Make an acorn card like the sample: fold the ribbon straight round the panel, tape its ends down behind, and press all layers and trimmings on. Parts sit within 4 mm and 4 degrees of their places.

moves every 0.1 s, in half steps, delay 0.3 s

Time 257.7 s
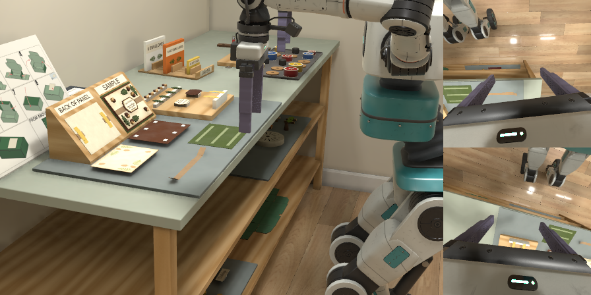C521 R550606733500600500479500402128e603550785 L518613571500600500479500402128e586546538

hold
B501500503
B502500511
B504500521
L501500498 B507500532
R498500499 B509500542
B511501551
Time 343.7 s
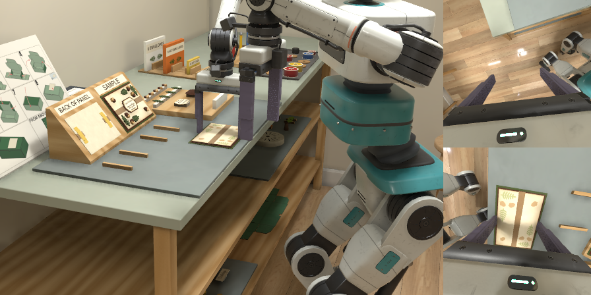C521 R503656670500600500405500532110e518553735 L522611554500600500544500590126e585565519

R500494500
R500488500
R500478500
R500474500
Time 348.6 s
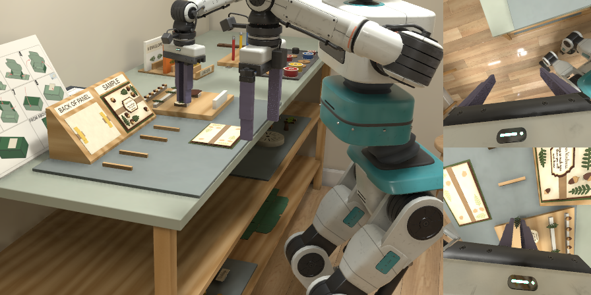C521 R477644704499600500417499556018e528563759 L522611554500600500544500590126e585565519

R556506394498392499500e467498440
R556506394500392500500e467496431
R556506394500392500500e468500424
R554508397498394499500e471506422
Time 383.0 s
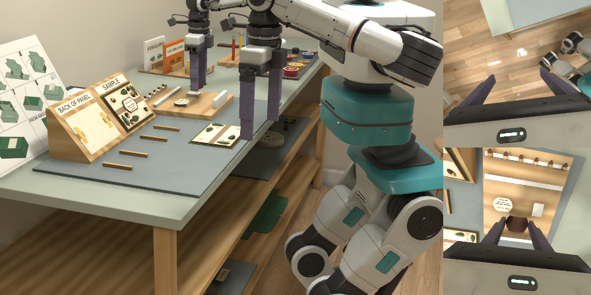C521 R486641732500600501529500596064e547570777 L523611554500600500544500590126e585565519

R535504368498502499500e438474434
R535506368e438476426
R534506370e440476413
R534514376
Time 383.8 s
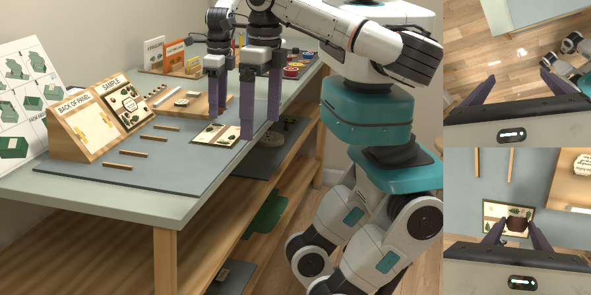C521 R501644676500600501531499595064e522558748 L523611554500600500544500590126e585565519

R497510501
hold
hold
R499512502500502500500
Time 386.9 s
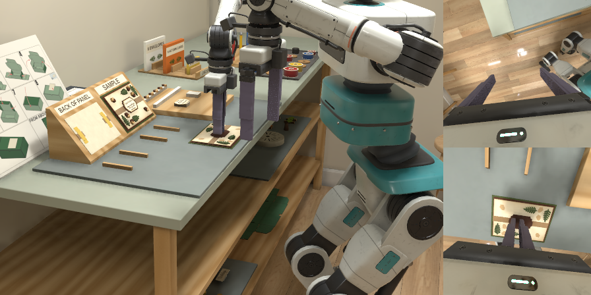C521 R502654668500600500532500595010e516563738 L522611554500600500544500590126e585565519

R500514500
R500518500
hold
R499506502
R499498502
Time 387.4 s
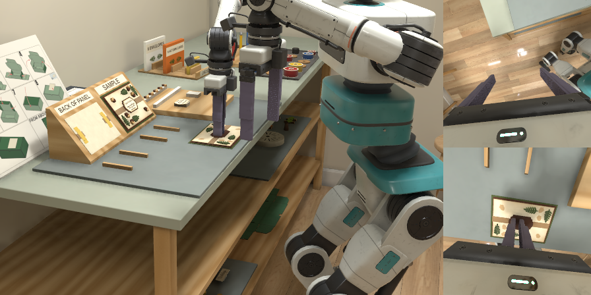C521 R502655668500600500532500595011e516563737 L523611554500600500544500590126e585565519

R504494511
R510494529
R510500534
R506512519
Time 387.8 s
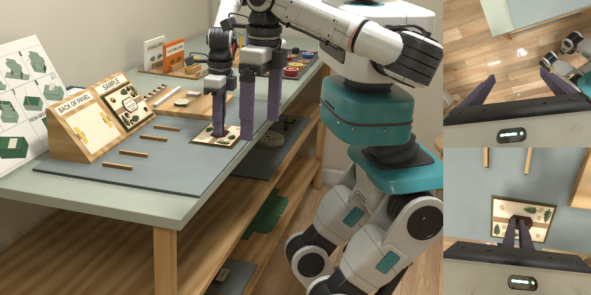C521 R502655668500600500532500595010e516563737 L522611554500600500544500590126e586565519

R501514503
R500510500
hold
hold
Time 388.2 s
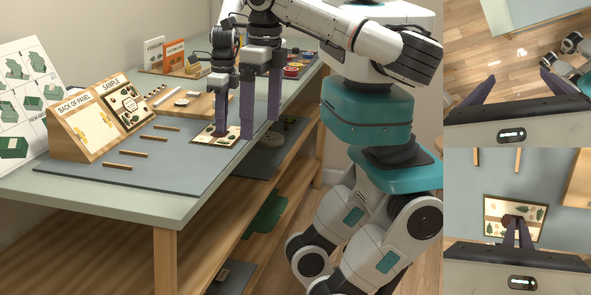C521 R503655673500600500532500595010e518563743 L523611554500600500544500590126e585565519

R500498500e501494498
R499486502500500500540e504486500
R490470515500498500540
R480460537500500500540
R460466569500500500540
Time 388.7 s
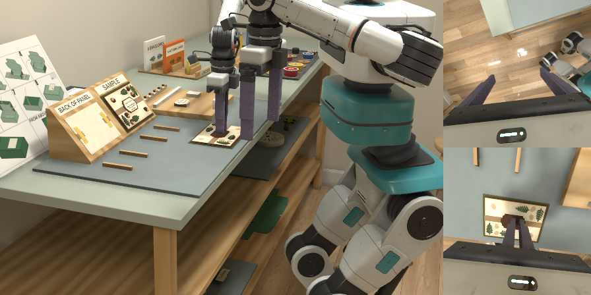C521 R503655673500600500532500595010e518563743 L523611554500600500544500590126e585565519

R442474601500498500540
R434478617500498500539
R434478617
R432480616502498501500e535504542
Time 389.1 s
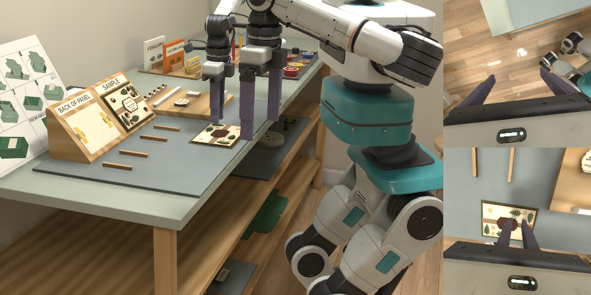C521 R498648681500600500531500595036e523561750 L523611554500600500544500590126e585565519

R432480616
R439484608
R446492594
R465508559502498501500
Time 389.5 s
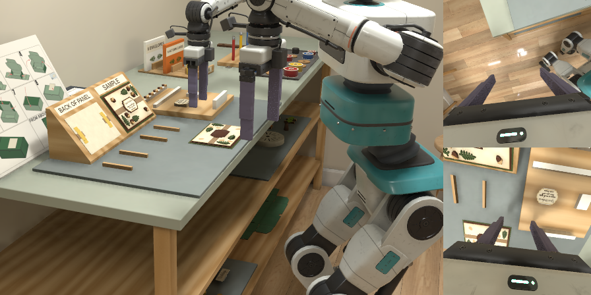C521 R484643707500600499530501595075e532564764 L522611554500600500544500590126e586565519

R486520524
R495524506
R497520501
hold
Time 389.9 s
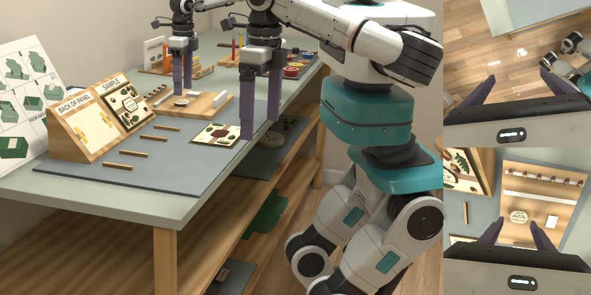C521 R473642726500600499529501596075e535566768 L522611554500600500544500590126e585565519

R501504498
hold
hold
R501510498
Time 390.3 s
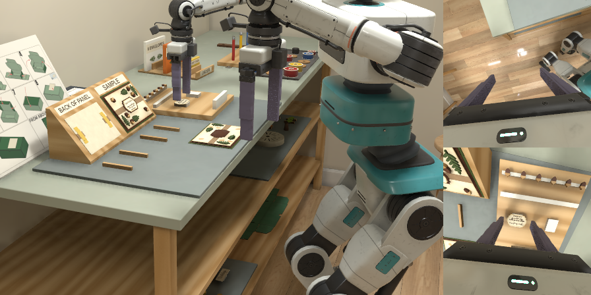C521 R472646727500600500529500596075e535567768 L522611554500600500544500590126e585565519

R503518499
R503520499
R501514498
R498510499
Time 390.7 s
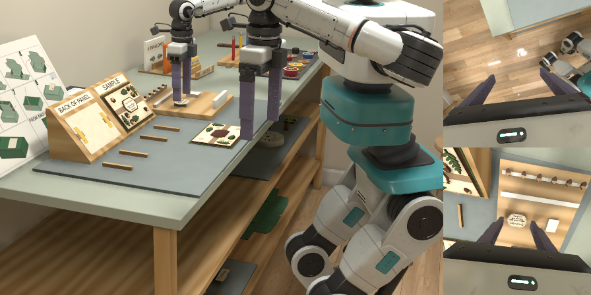C521 R472647727500600500529500596075e535568768 L522611554500600500544500590126e585565519

R500506500
hold
R500500500500500500482
hold
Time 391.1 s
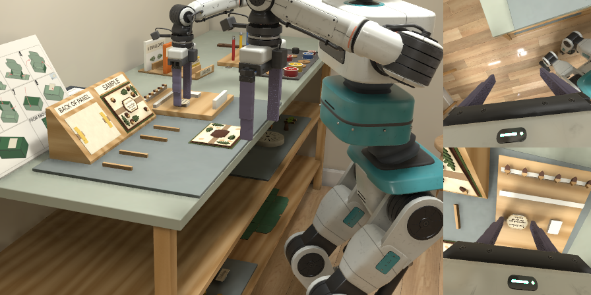C521 R473650727500600500529500596075e534569768 L522611554500600500544500590126e585565519

hold
hold
hold
hold
hold
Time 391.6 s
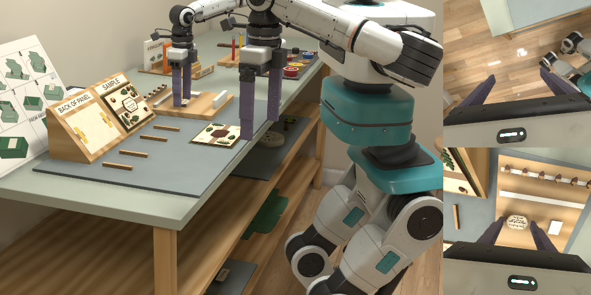C521 R473650727500600500529500596067e534569768 L522611554500600500544500590126e585565519

hold
hold
hold
hold
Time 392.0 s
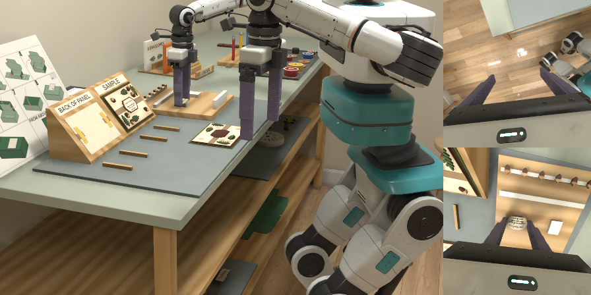C521 R473650727500600500529500596057e534569768 L522611554500600500544500590126e585565519

hold
hold
hold
hold
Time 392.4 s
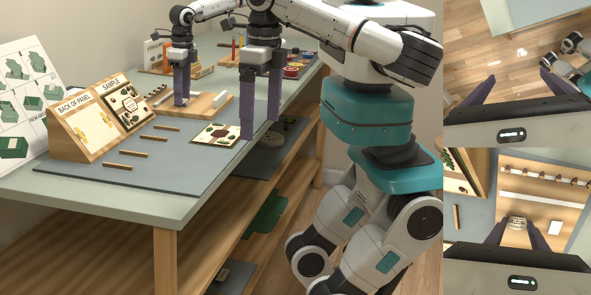C521 R473650727500600500529500596057e534569768 L522611554500600500544500590126e585565519

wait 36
R500498500
R500496500
R500494500
R500494500
hold
hold
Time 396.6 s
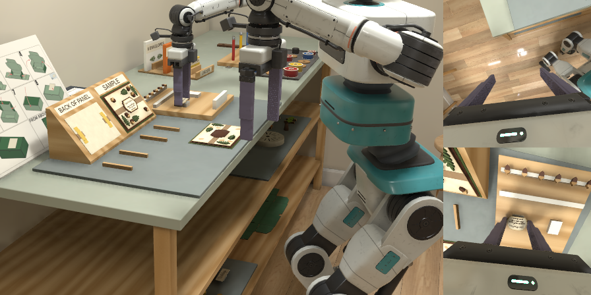C521 R472650727500600500529500596057e534569768 L522611554500600500544500590126e585565519

hold
R501486498
R504476493500492500500
R512478475500460500500
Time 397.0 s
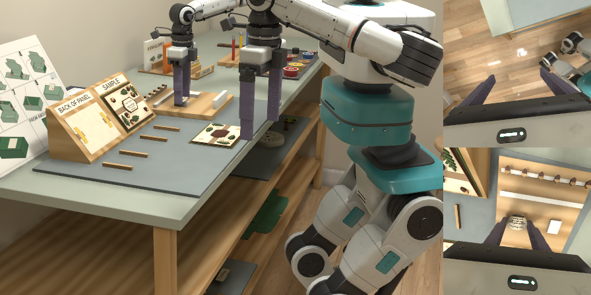C521 R472649727500600500529500596057e535569768 L522611554500600500544500590126e585565519

R524488456501428498500e496490494
R533496441500406500500e492488489
R537502433500394500500
R538504432500390500500
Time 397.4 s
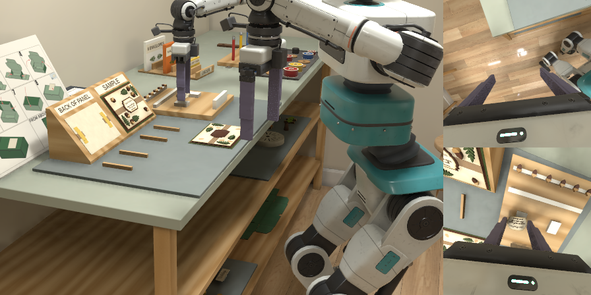C521 R474645723500600500509500600057e535568768 L522611554500600500544500590126e585565519

R536504431500390500500
R536504431500390500500e480496477
R536502431500390500500e476494471
R538502432499390497500e476496471
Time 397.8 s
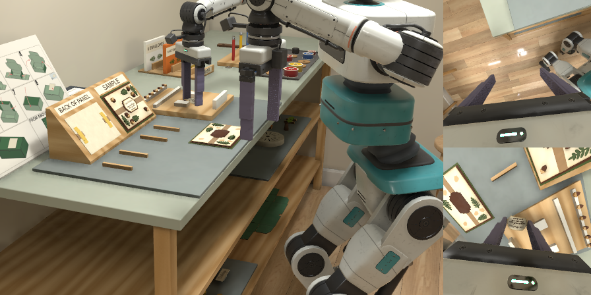C521 R481645710500600500443500582057e532566765 L522611554500600500544500590126e585565519

R538504432499390497500e476498468
R536504431498390499500e475500465
R536502431500388500500e473500460
R538502432500388500500e473498456
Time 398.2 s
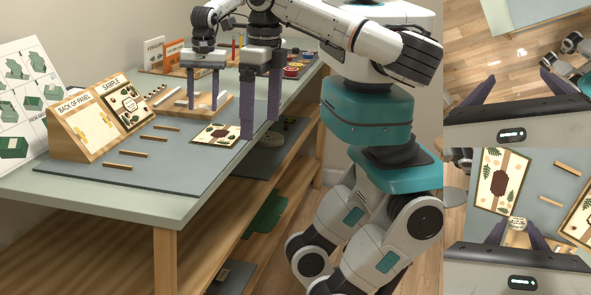C521 R491646693500600500400500502057e527565759 L522611554500600500544500590126e585565519

R537506433498394499500
R530510443498410499500
R523516458500432500500
R513518478500464500500
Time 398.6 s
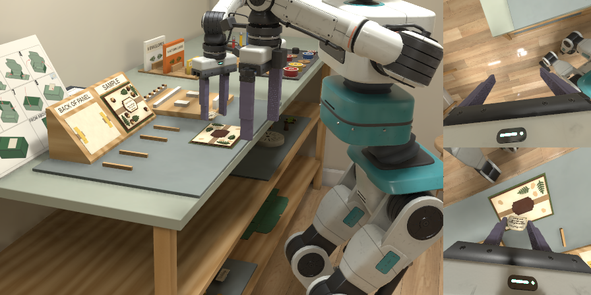C521 R498647680500600501425500433057e521565750 L522611554500600500544500590126e585565519

R504518493498488499500
hold
hold
R500500500
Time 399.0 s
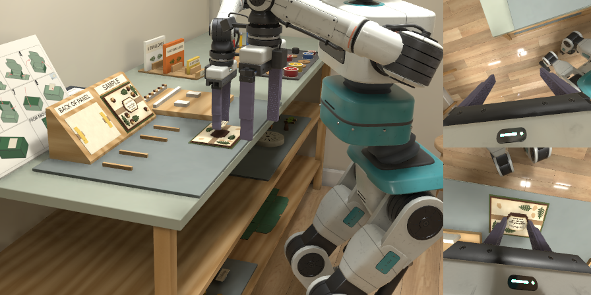C521 R503650671500600500468500405057e517567743 L522611554500600500544500590126e585565519

hold
R500502500
R500510500
R500520500502502501500
R498518499
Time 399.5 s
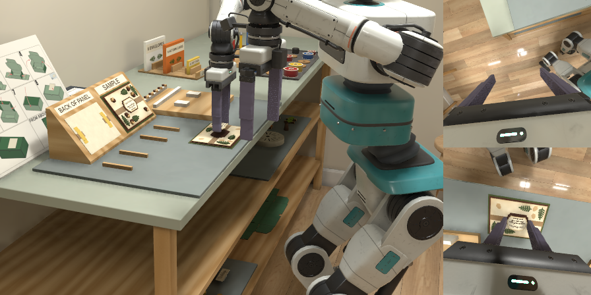C521 R503651671500600499469500405057e517568743 L522611554500600500544500590126e585565519

R498510499500500500500
hold
hold
hold
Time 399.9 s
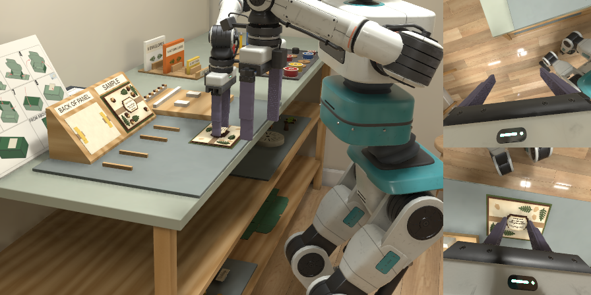C521 R503654670500600500468500405057e516569742 L522611554500600500544500590126e585565519

R500500500500500500510
hold
hold
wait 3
R500498500
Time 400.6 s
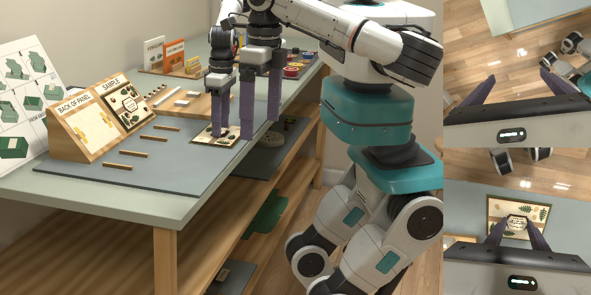C521 R503655670500600500468500405057e516570742 L522611554500600500544500590126e585565519

R500494500
R498494495
R495496487
R494498484500500500460
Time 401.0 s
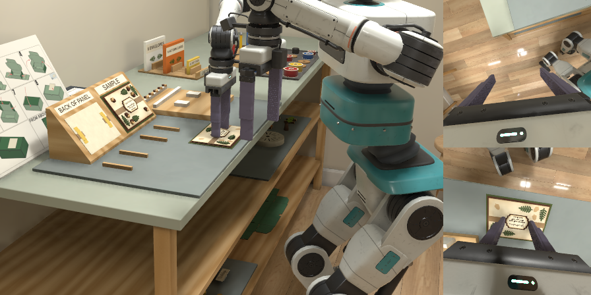C521 R503654670500600500468500405067e516570742 L522611554500600500544500590126e585565519

R496498489500500500460
R499500497500500500460
hold
hold
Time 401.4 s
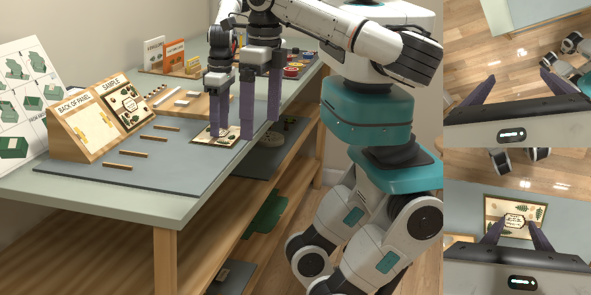C521 R502653668500600500468500405067e516569740 L522611554500600500544500590126e585565519

R500500500500500500464
hold
hold
R500506500
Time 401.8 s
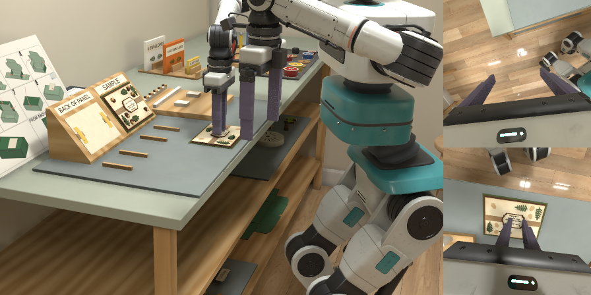C521 R502653668500600500468500405016e516569740 L522611554500600500544500590126e585565519

R500514500
R500516500
R500510500
R500504500
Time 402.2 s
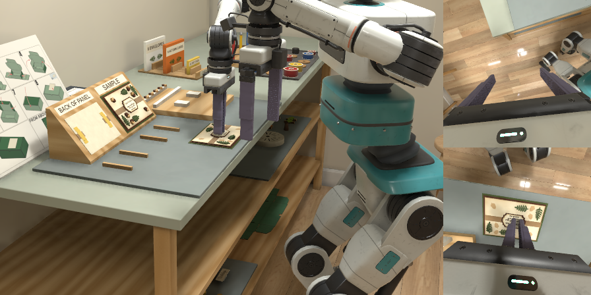C521 R502654668500600500468500405009e515569740 L522611554500600500544500590126e585565519

R500496500
R504492511e506492514
R510494529e515488529
R513502533
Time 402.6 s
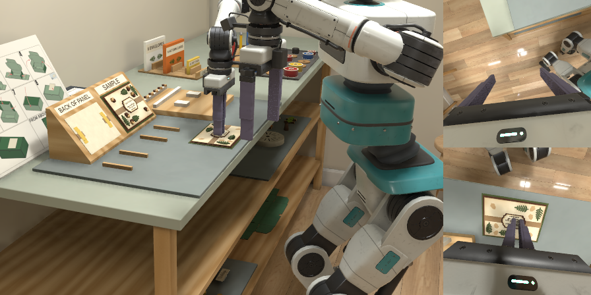C521 R502655668500600500468500405009e515570740 L523611554500600500544500590126e585565519

R506512519
R500514504
hold
hold
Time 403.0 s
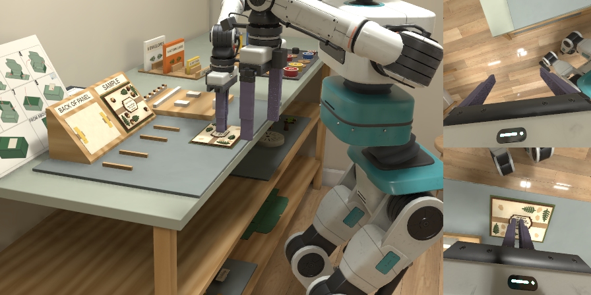C521 R504654673500600500468500405009e518569744 L523611554500600500544500590126e585565519

R500498500
R498486504500504500518
R486472511500518500500
R472466522500538500500
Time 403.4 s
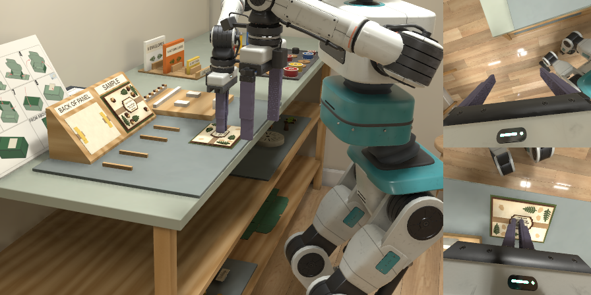C521 R504655673500600500468500405009e518569745 L523611554500600500544500590126e585565519

R452476539500566500500
R436486553500590500500
R428490561500602500500e516492526
R428492561500604500500
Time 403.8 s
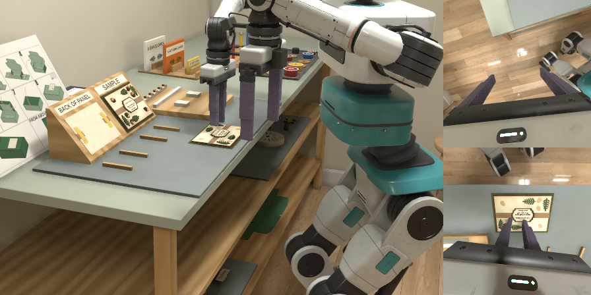C521 R499649677500600500449500414027e519567747 L523611554500600500544500590126e585565519

R428492561502604501500
R430492562502604501500
R428490561500604500500
R428492561500602500500e499496497
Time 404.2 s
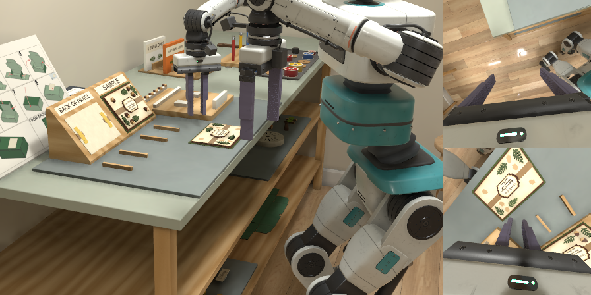C521 R484647690500600500403500474027e523566752 L523611554500600500544500590126e585565519

R428492561502602501500
R426490560501604503500
R428492561501604503500
R428492561502602501500
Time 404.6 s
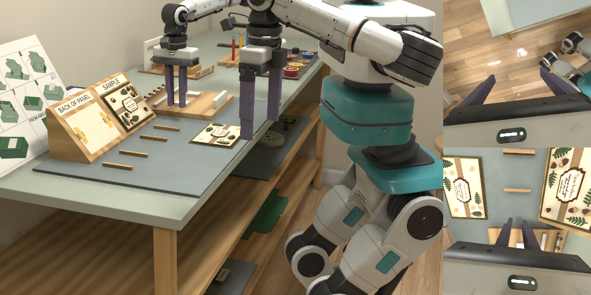C521 R468645703501600500414501550027e523567753 L522611554500600500544500590126e586565519

R428492561502602501500
R430492557502598501500
R443502548502580501500
R460510532501556503500
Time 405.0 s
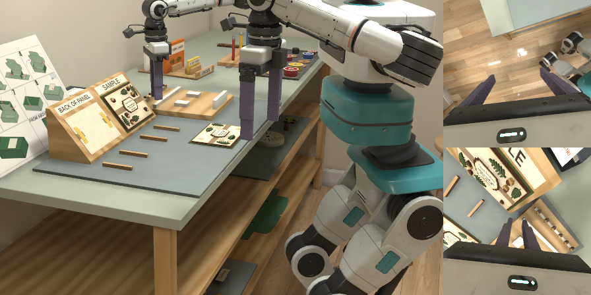C521 R452643717501600500475501597027e520568749 L522611554500600500544500590126e586565519

R478516518501528503500
R493516505502508501500
hold
hold
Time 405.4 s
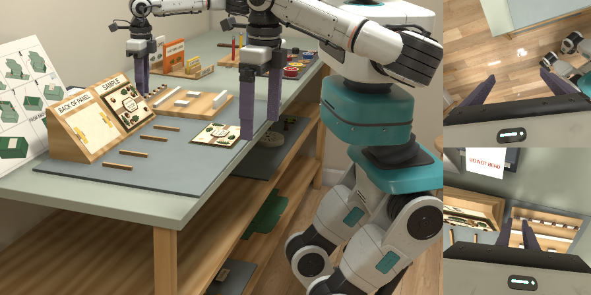C521 R441644726500600499528500596027e515571740 L522611554500600500544500590126e586565519

R500500500
hold
R500502500
R499510502
R499518502
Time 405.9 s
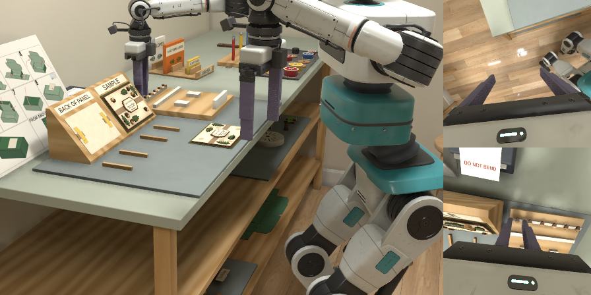C521 R441646726500600500529500596027e515573739 L522611554500600500544500590126e586565519

R499516502
R500508500
hold
R500500500500500500481
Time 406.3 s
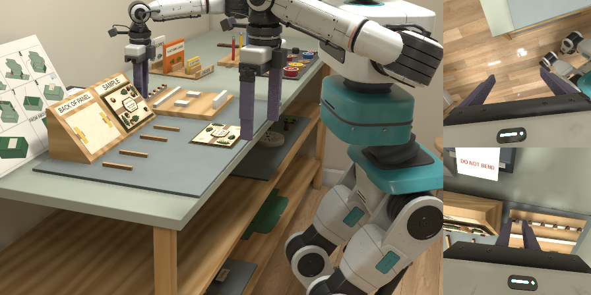C521 R441648726500600500529500596027e514574739 L522611554500600500544500590126e585565519

hold
hold
hold
hold
hold
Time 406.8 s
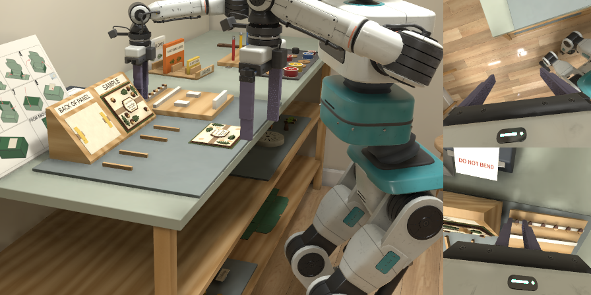C521 R441649726500600500529500596027e514574739 L522611554500600500544500590126e585565519

hold
R500500500500500500496
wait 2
R500490500
R504478497
R521472479500504500500
R543478458500510500500e524464538
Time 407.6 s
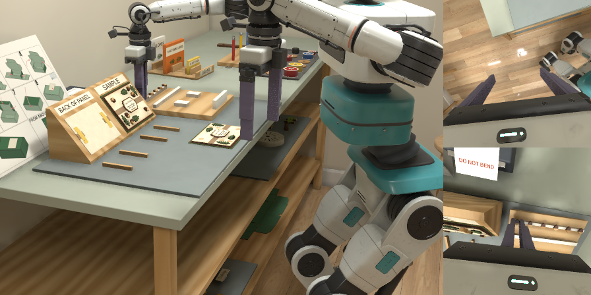C521 R441649726500600500529500596012e514574739 L522611554500600500544500590126e585565519

R566488434500516500500e526462542
R585498412498520499500e525468536
R594504403498522499500e521472526
R596506402499522497500
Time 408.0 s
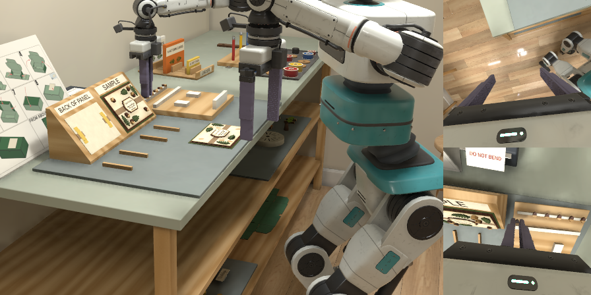C521 R447644720499600501534500594012e517569743 L522611554500600500544500590126e585565519

R595504402499522497500
R595504402499522497500
R595504402498522499500
R595504402498522499500e490474462
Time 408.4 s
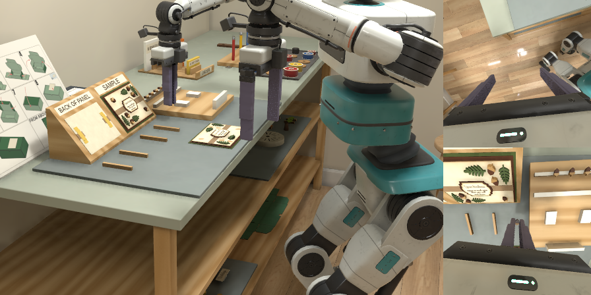C521 R465644702499600501547500588012e522562749 L523611554500600500544500590126e585565519

R595504402499522497500
R594504403499522497500
R588504405498520499500
R582506413498520499500
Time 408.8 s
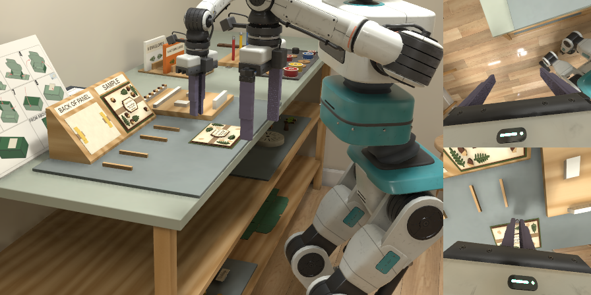C521 R488645678499600501563500578012e521557744 L522611554500600500544500590126e585565519

R558516439498514499500
R532524467498508499500
R512524488
R504518497
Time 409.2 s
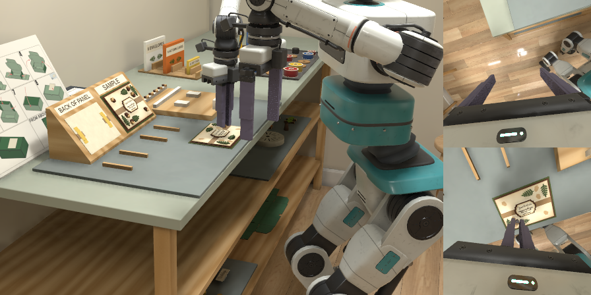C521 R507646659499600501574500568012e517553730 L523611554500600500544500590126e585565519

R500510500
hold
hold
hold
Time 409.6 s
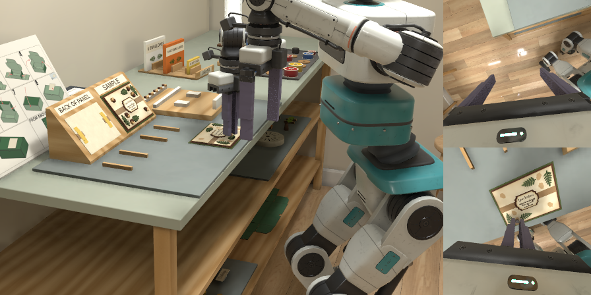C521 R509651656500600500575500566012e515554725 L522611554500600500544500590126e585565519

R499512502
R501522503
R502518501
R500510500
hold
